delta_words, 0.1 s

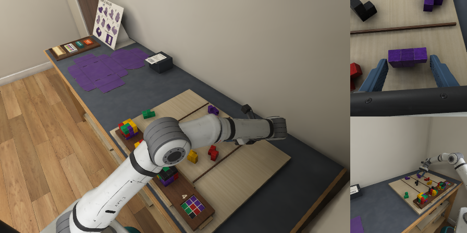R 185 677 595, -43 71 56, 79 0 62, 66. Camera 725, -4 69 73, 100 6 0

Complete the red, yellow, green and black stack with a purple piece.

R left 1 close 17
